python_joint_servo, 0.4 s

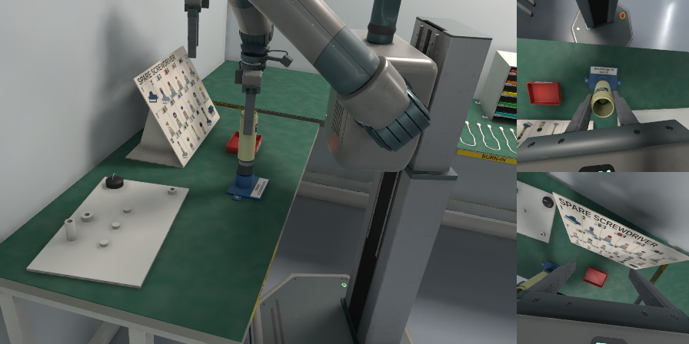R joints 117 60 -90 110 -69 107 -127, 507 -362 326, 0 0 -100, 0 -100 0, 128. L joints 131 -2 -110 124 -61 53 103, 341 -80 195, 0 0 -100, 10 99 0, 46. Torso joints 613. Camera 440 1066 701, -10 -87 -49, -99 7 8
right.servo_j([2.033, 1.049, -1.565, 1.914, -1.208, 1.871, -2.220])
right.gripper.move(0.128)
left.servo_j([2.294, -0.028, -1.916, 2.171, -1.068, 0.928, 1.798])
left.gripper.move(0.046)
torso.move(0.613)

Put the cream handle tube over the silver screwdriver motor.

left.servo_j([2.284, -0.043, -1.937, 2.179, -1.096, 0.904, 1.818])
left.gripper.move(0.036)
